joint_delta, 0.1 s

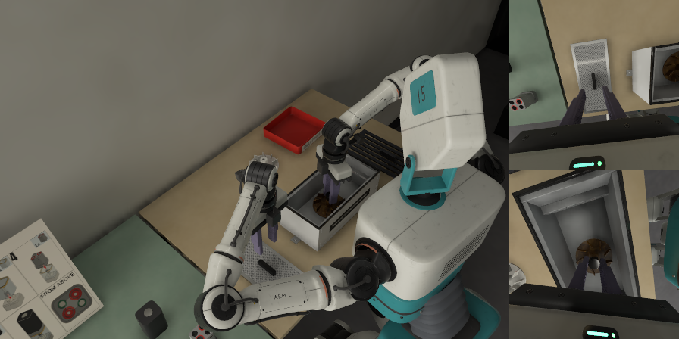R joints 120 14 -105 108 -63 76 14, 351 -7 66, 0 1 -100, -96 30 0, 27. L joints 130 70 -99 128 118 -104 67, 305 285 137, 0 0 -100, 13 -99 0, 42. Torso joints 215. Base. Camera -262 704 1147, 57 -40 -72, -62 -78 -5

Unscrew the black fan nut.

R465504537500469536260473 B500500500
